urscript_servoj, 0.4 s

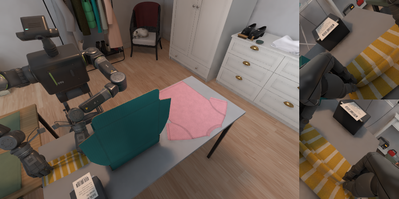R joints -47 136 29 106 63 -23 69, 555 -251 26, 0 6 -100, 98 20 1, 0, tips 15 42 125, 22 52 126, 4 50 125, -12 47 122, -27 49 109. L joints 91 10 -92 86 49 -69 72, 567 -77 23, -1 -5 -100, -98 22 0, 0, tips 15 -38 126, 22 -49 125, 4 -49 125, -12 -47 122, -28 -49 109. Torso joints 190. Base. Camera 1066 26 782, -59 39 -71, 57 82 -1
servoj([-0.8177, 2.3728, 0.5054, 1.8507, 1.1065, -0.4036, 1.2073]) # right
rq_move(255) # right
set_thumb([0.015, 0.042, 0.125]) # right
set_index([0.022, 0.052, 0.126]) # right
set_middle([0.004, 0.050, 0.125]) # right
set_ring([-0.012, 0.047, 0.122]) # right
set_little([-0.027, 0.049, 0.109]) # right
servoj([1.5932, 0.1745, -1.5995, 1.5014, 0.8518, -1.2109, 1.2601]) # left
rq_move(255) # left
set_thumb([0.015, -0.038, 0.126]) # left
set_index([0.022, -0.049, 0.125]) # left
set_middle([0.004, -0.049, 0.125]) # left
set_ring([-0.012, -0.047, 0.122]) # left
set_little([-0.028, -0.049, 0.109]) # left
set_torso([0.190])
set_base([0.000, 0.000, 0.0000])

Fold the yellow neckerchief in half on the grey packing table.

servoj([-0.8148, 2.3937, 0.4969, 1.8346, 1.1392, -0.3969, 1.1886]) # right
set_thumb([0.016, 0.034, 0.122]) # right
set_index([0.021, 0.064, 0.126]) # right
set_middle([0.004, 0.069, 0.125]) # right
set_ring([-0.014, 0.070, 0.123]) # right
set_little([-0.030, 0.073, 0.111]) # right
servoj([1.5937, 0.1702, -1.5968, 1.4860, 0.8561, -1.2060, 1.2493]) # left
rq_move(212) # left
set_thumb([0.015, -0.026, 0.124]) # left
set_index([0.023, -0.070, 0.127]) # left
set_middle([0.004, -0.072, 0.126]) # left
set_ring([-0.014, -0.072, 0.123]) # left
set_little([-0.029, -0.073, 0.111]) # left
set_base([0.000, 0.000, -0.0001])
